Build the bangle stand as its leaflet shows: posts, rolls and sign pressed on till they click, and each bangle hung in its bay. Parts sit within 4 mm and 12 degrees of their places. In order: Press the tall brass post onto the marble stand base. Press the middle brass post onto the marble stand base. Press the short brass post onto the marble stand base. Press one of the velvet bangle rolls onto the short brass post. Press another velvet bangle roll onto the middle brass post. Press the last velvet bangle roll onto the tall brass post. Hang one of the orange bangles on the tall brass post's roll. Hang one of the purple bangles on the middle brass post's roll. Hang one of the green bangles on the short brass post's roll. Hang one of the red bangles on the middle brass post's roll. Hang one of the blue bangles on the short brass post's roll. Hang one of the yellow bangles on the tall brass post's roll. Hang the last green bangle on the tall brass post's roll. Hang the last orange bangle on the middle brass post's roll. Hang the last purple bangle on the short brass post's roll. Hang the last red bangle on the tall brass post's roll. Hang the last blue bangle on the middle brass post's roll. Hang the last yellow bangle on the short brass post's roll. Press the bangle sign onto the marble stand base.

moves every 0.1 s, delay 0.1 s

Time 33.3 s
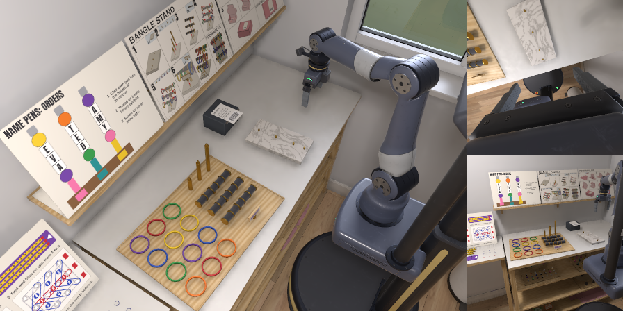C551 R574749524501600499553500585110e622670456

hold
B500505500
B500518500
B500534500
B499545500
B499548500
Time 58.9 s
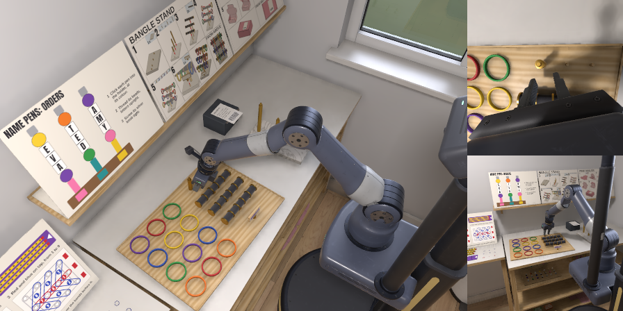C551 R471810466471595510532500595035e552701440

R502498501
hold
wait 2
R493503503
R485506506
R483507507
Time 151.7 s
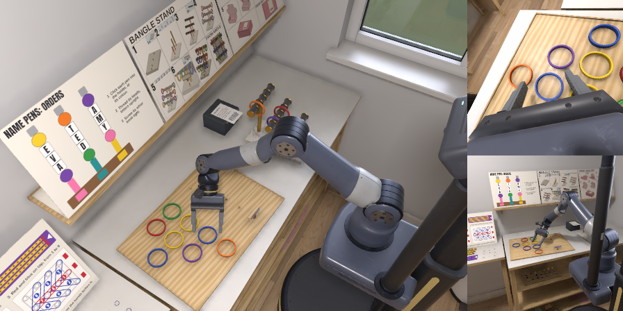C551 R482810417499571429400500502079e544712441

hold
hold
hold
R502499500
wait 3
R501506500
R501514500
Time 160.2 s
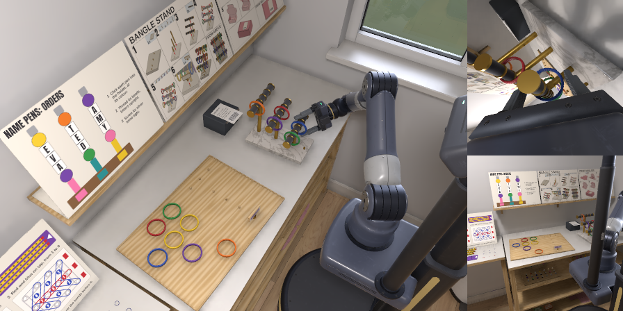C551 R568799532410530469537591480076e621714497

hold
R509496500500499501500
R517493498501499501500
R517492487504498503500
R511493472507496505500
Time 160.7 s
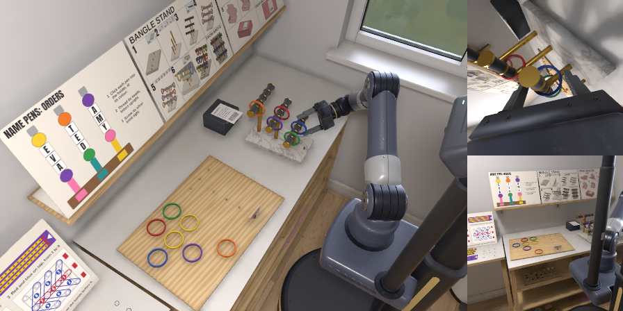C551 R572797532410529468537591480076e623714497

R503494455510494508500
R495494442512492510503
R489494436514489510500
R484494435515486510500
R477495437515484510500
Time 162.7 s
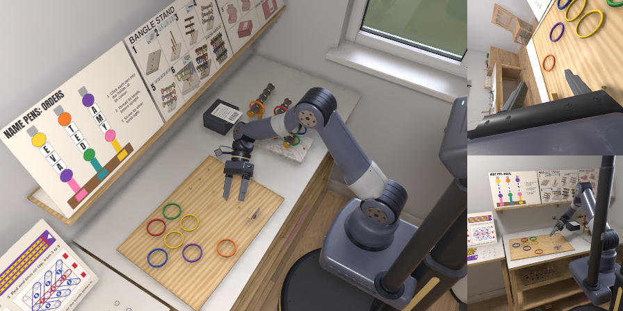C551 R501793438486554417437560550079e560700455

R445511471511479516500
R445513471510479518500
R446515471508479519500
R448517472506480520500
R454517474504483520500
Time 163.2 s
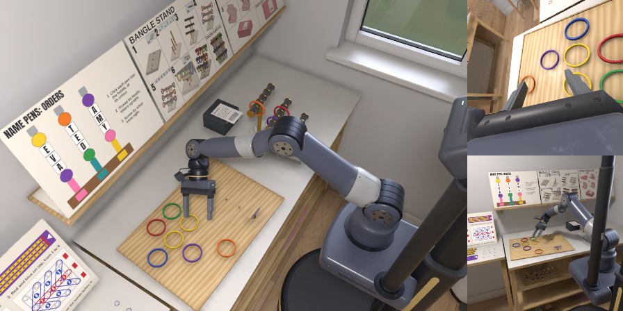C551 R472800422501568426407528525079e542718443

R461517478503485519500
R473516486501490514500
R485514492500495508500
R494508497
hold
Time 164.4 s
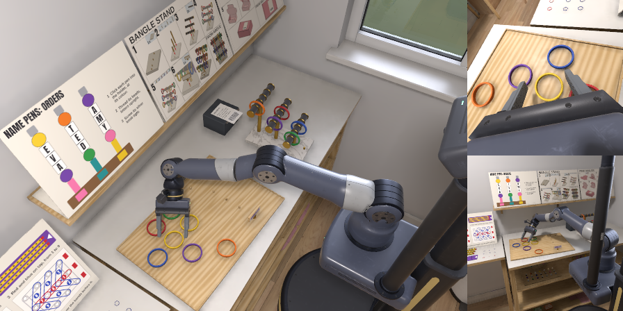C551 R453810412499571429400500502079e532739437

hold
hold
hold
R501507500
R501515500
R501518500
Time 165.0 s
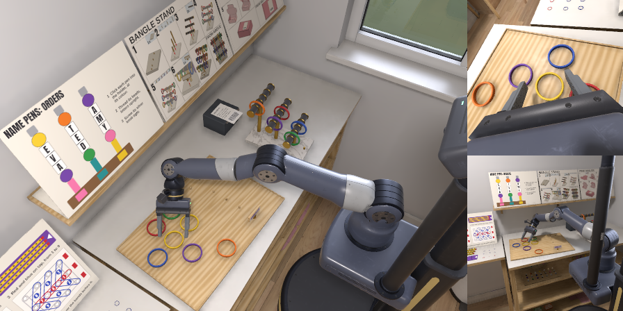C551 R454811412499571429400500502079e532739437

R501514500
R501508500
hold
R501499501
R502499501500500501481
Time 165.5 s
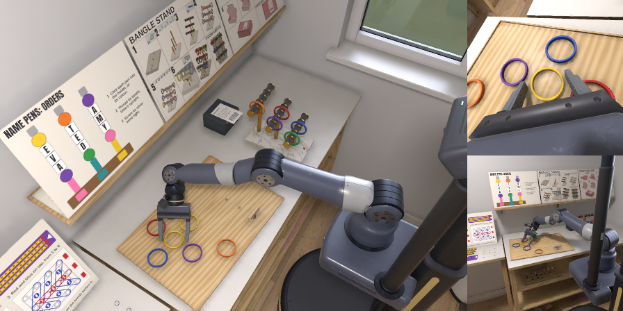C551 R454817412499571429400500502079e531743438

hold
hold
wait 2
R501499500500500500491
hold
hold
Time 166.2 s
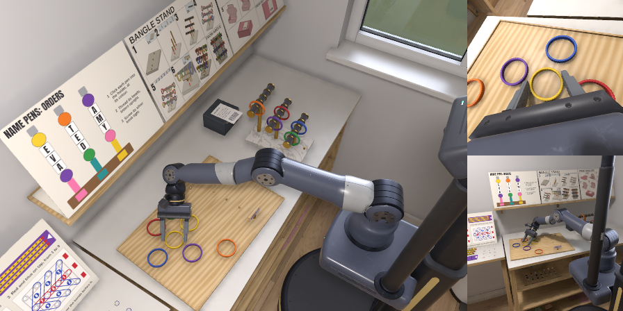C551 R454817412498571429400500502066e531743438

R502490501500500499500
R506480502501500498500
R519475507502500494500
R534475514504501489500
R544475523506503486500
R550474530508503485500
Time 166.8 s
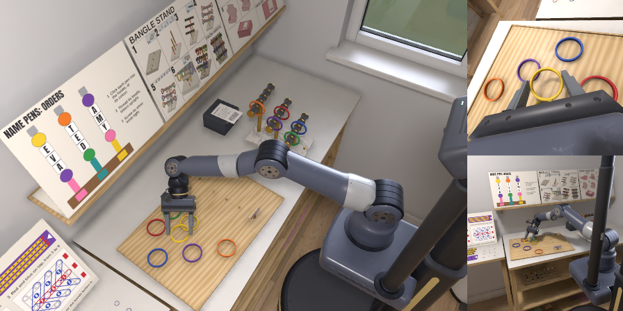C551 R461809415504573432400509503066e535731438

R550475536510503486500
R547476541512503488500
R546476545514503490500
R544476547514503491500
R541477548515503493500
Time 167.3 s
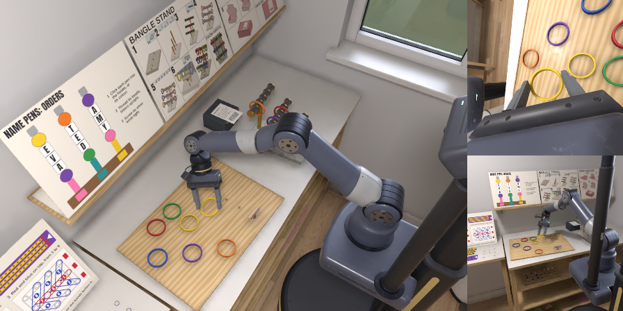C551 R486795435517582446405529514066e548708443

R539478550515503494500
R538477552516503495500
R536478553516502496500
R535477554517502498500
R534478555517502498500
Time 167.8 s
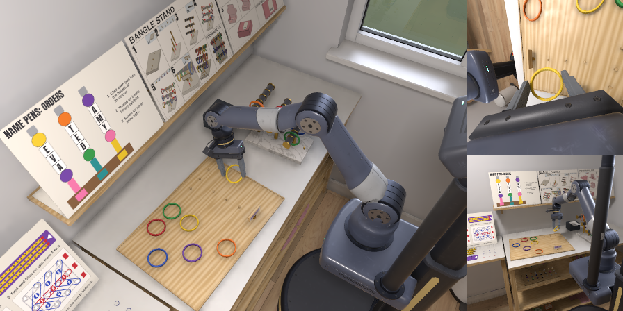C551 R506783462523592469410533529066e562694446

R533478556518502499500
R532478557518502499500
R531478557518502499500
R531478558518502500500
R530478558518502500500
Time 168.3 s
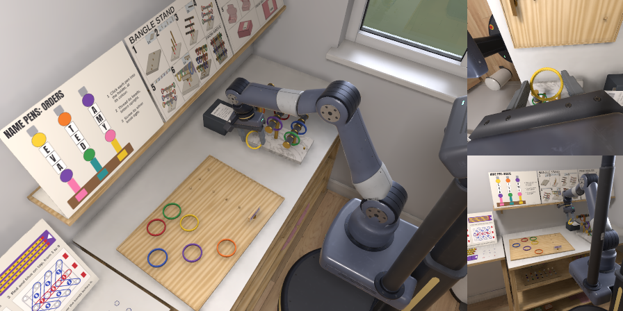C551 R524772492524597498412523541066e575685448

R530478558518502500500
R529479559518502500500
R529480560518501501500
R528482561518501501500
R527484562518502501500
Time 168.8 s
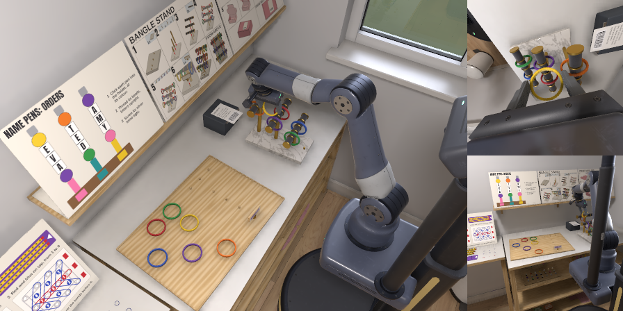C551 R539761523524593528413508549066e584682451

R523488563518502502500
R519494563516501502500
R512505560513501503500
R502517553510501505500
R490529537505500505500
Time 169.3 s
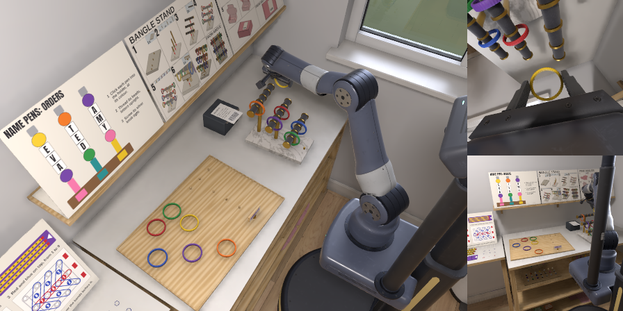C551 R550757556522583552415490552066e587685461

R482536521500498505500
R484532509
R491522502499499502500
R497511498
R500504499
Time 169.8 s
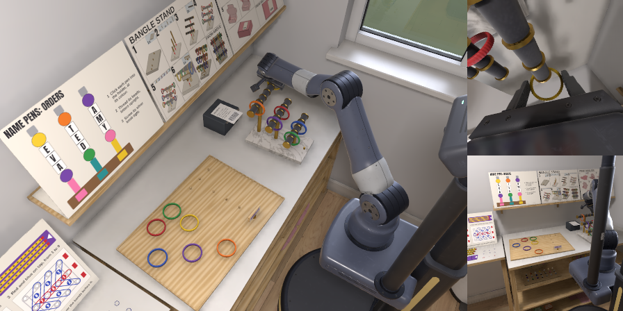C551 R544773567516583554415483550066e581695470

hold
hold
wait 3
R500499498
hold
hold
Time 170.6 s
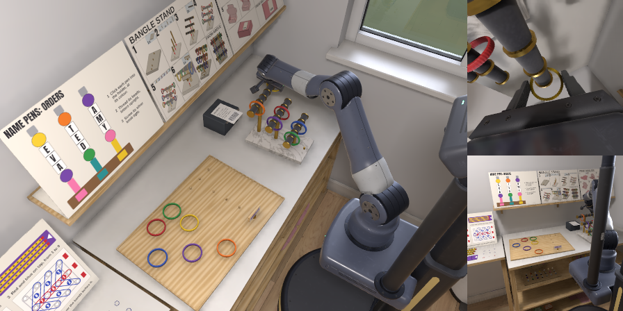C551 R543774566515583554415483550066e581695471

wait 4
R496500491
R491500482
R487500474
R484500470
R483500468
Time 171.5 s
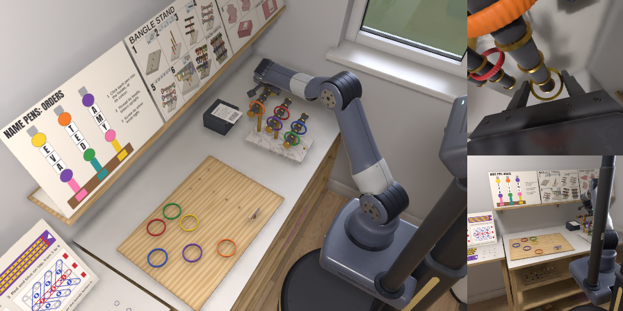C551 R540774560515583554415483550066e580693467

R485501470
R490504480
R496507490499500500510
R499506496
hold
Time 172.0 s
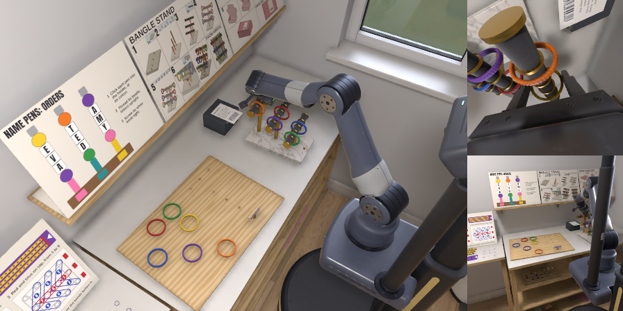C551 R533776548516583554415483550069e577690461

hold
hold
hold
hold
hold
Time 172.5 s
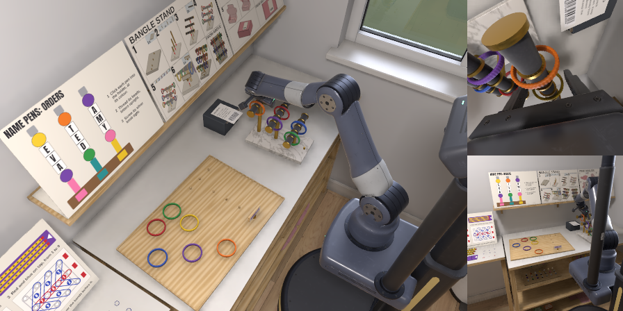C551 R533777547515583554415483550076e577691461

hold
R499491494
R497483487
R495474475500499502500
R491472464498498504503
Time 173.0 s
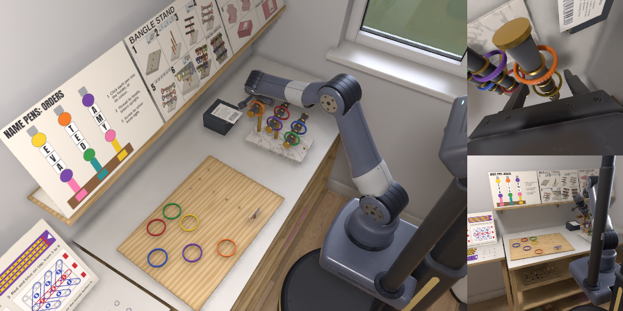C551 R532773545515583554415483550076e578689459

R480480453494497507500
R468493447491497511500
R460507448489498514500
R456515450487500516500
R453522454486500517500
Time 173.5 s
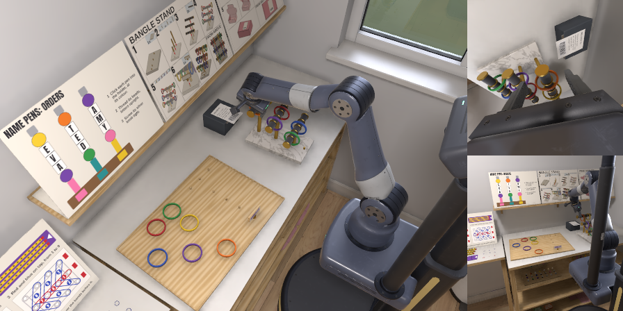C551 R518767520499590544416475549079e581681447

R452525457486501518500
R452528458485501518500
R453528459485501517500
R453528460485502517500
R453527458484503516500
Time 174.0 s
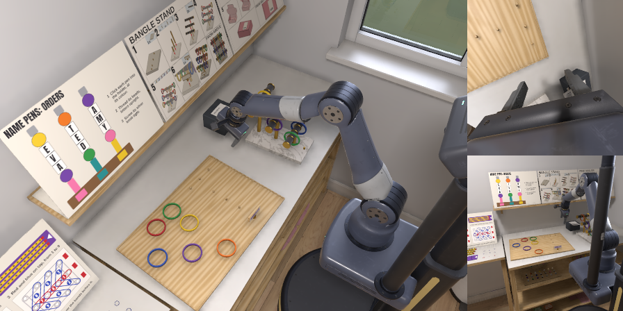C551 R493780497471593521427464558079e574685446

R455526457483504515500
R456526455482505514500
R458525453481506512500
R460523452481507511500
R461522450480508510500
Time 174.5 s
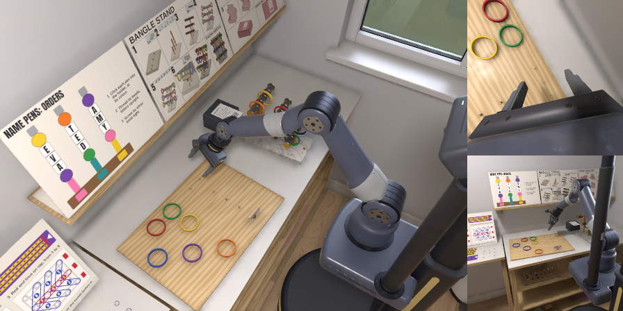C551 R468794473449586496442469575079e561694446

R463522449478509508500
R468519451478509506500
R474517456481508504500
R482515469486506502500
R491515483492503501500
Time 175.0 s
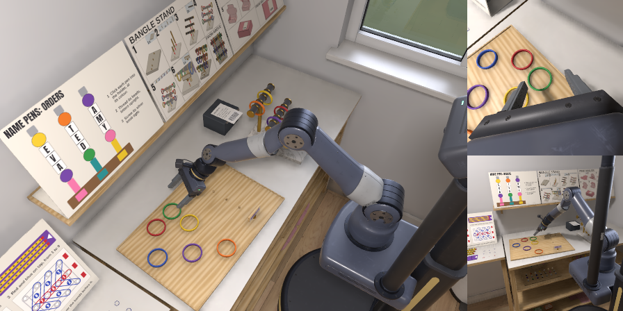C551 R450805447436573476458493591079e548706441

R497509494496501501500
hold
hold
hold
hold
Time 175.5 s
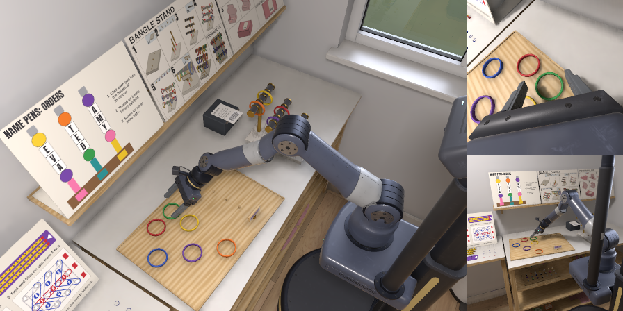C551 R447810442435571472461500592079e545710441

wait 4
R500507501
R500515501
R500518500
R500515500
R500508500
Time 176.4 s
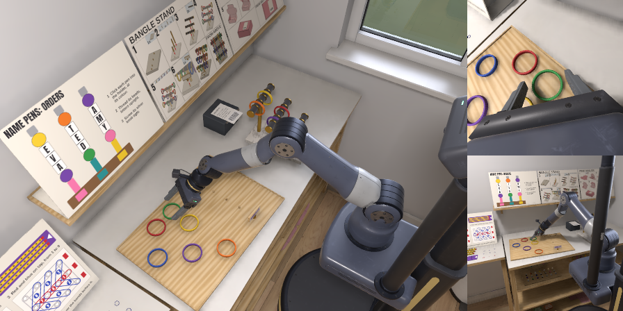C551 R447815442435571472461500592079e543714441

R501503500
hold
R501499500500500500481
hold
hold
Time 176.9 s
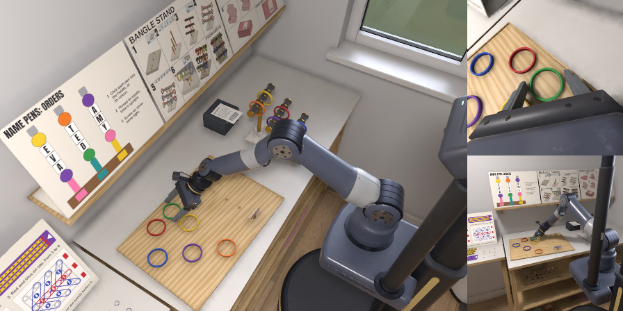C551 R447818442435571472461500592073e542716442

hold
hold
hold
R503490500500500500490
R506480501499500498500
R517472506496500493500
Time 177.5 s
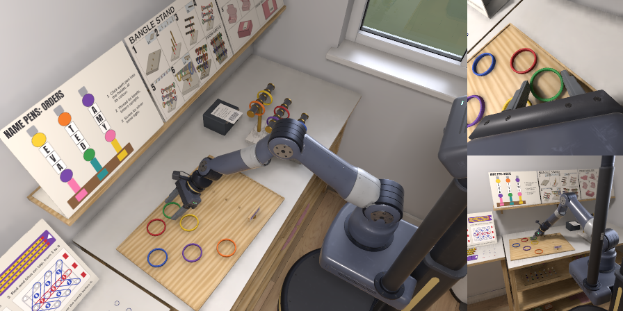C551 R447815442435571472461501592066e543715441

R530468512493500488500
R542467520490501485500
R548468526489502484500
R549470529488504486500
R548471531488506489500
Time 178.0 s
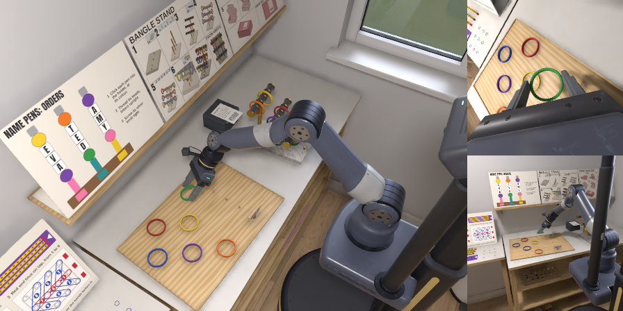C551 R466799452452579462466523591066e554701446

R548472534488508491500
R547473536489509493500
R546474537489510495500
R545476537490510496500
R544477539490511497500
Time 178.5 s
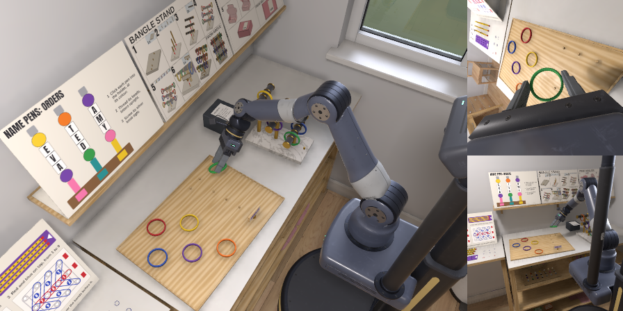C551 R490784471455576453486546588066e570691455

R543477540490512498500
R543477541490514500500
R542479541491514500500
R542480542491514500500
R541480542491514501500
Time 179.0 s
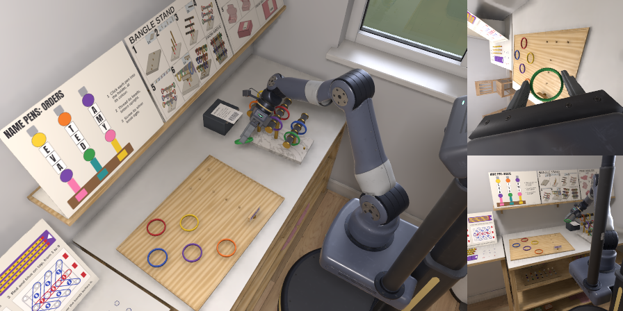C551 R513772493445568452508561579066e586686462

R541480543492515502500
R541481544492516502500
R540482546491516501500
R539483546490516501500
R537485548489516502500
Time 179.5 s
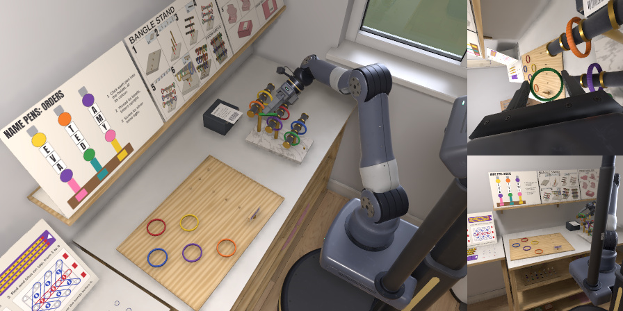C551 R535762517430559460527574562066e600686469

R536487550487516502500
R532490552486517502500
R529494553484517502500
R522502555481517502500
R512510556479516502500
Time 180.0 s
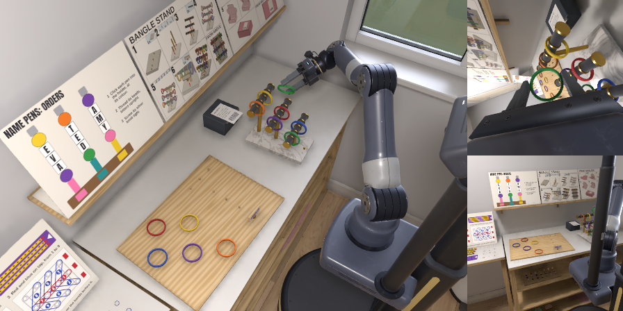C551 R553757546417547470539587529066e610696483

R497519549478513502500
R485526540478510503500
R477527528481506503500
R475525517485503502500
R479518505491502502500
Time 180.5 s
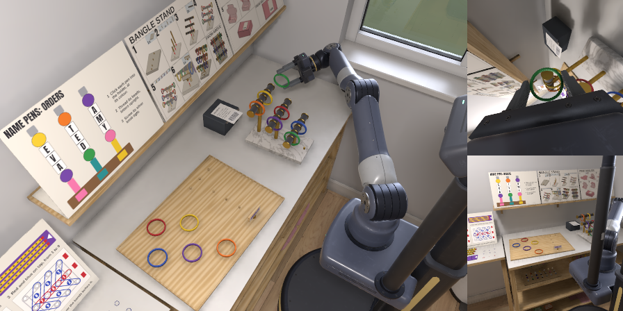C551 R548769568411533470539591487066e611727503

R485510497495501501500
R492503496
R497501497
R500499498
hold
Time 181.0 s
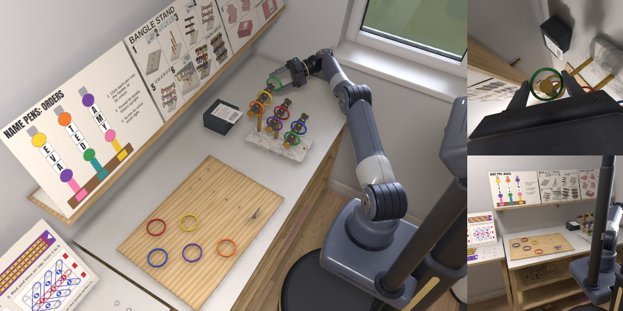C551 R543773568410530468537590480066e607735505

hold
hold
hold
R499499498
R499499497
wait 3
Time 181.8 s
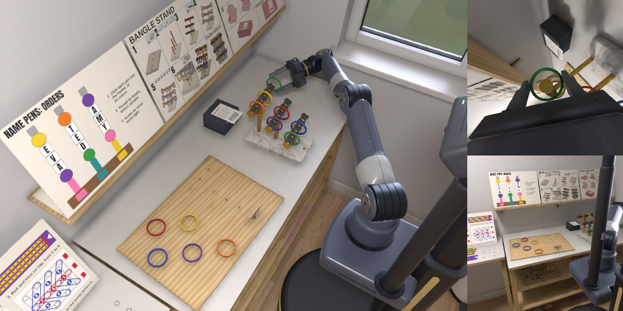C551 R543773568410530468537590480066e607734505

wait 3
R498499496
R496499492
R493500487
R492500484
R491501484
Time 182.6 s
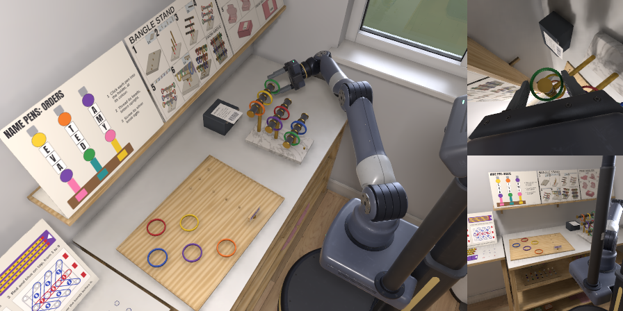C551 R540774564410530468537591480066e606730503

R492502485
R494505489
R498507494500500500510
R500504498
hold
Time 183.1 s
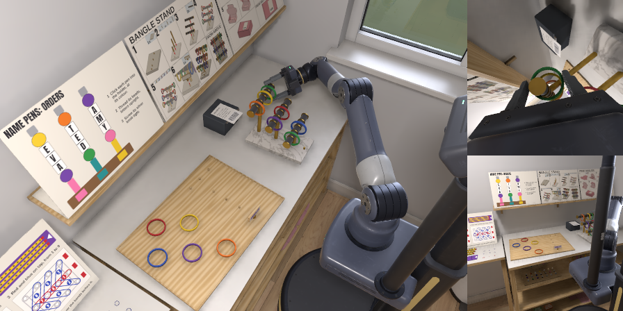C551 R537776559410530468537591480074e604724501

hold
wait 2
R509496501
R517490502
R522480498500499499500
R521471489500497499500
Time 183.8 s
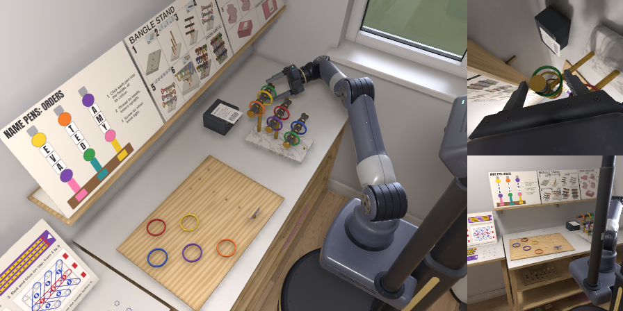C551 R541775560410530469537591480076e606724501

R518462475502494499500
R513459461505490500503
R506465449508485503500
R498476440511482506500
R491489437513480508500
